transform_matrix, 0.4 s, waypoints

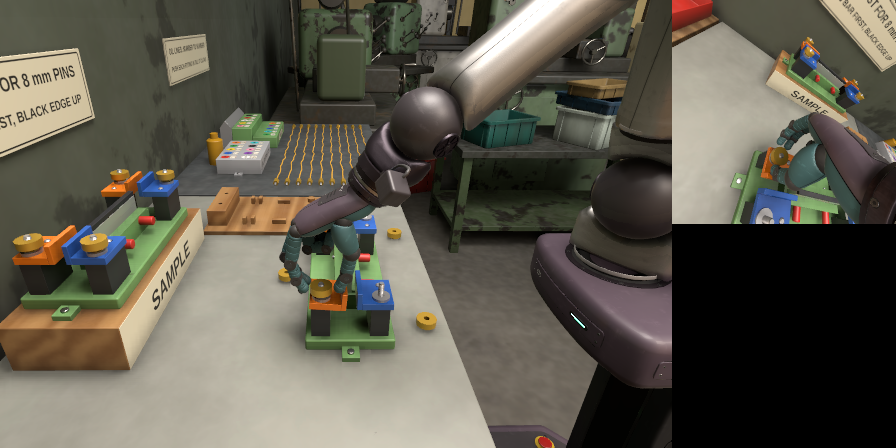R 507 77 102, -1 0 -100, 98 -19 -1, 31, tips 15 24 124, 24 70 126, 7 71 126, -10 40 64, -22 40 58. Base. Camera 502 531 408, -3 -90 -44, -100 2 1
matrix: 0.195 0.981 -0.006 0.507 0.981 -0.195 0.001 0.077 0.000 -0.006 -1.000 0.102; gripper: 0.031; thumb: 0.015 0.024 0.124; index: 0.024 0.070 0.126; middle: 0.007 0.071 0.126; ring: -0.010 0.040 0.064; little: -0.022 0.040 0.058
base: 0.000 0.000 0.000

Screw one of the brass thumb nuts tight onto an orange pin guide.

matrix: -0.208 0.978 0.001 0.507 0.978 0.208 0.000 0.076 0.000 0.001 -1.000 0.102; gripper: 0.032; thumb: 0.015 0.023 0.124; index: 0.024 0.071 0.125; middle: 0.007 0.070 0.126; ring: -0.010 0.040 0.066; little: -0.021 0.040 0.059
